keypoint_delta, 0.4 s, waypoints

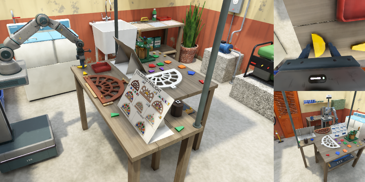R -504 854 1807, 0 100 0, 45 0 -89, 63. Base. Camera 870, 1 53 85, 100 -3 0

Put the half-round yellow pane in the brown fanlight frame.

R500500500515501469484501530
